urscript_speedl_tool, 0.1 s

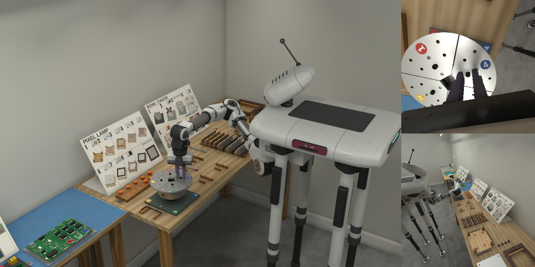R -113 1076 1719, 0 100 0, 99 0 -13, 17. Base. Camera 2063, -1 45 89, 100 2 0

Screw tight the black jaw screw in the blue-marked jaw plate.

speedl(in_tool([-0.002, -0.001, -0.003, -0.01, -0.02, -2.27]), a=5)
rq_move(215)
set_base([0.000, 0.000, 0.00])
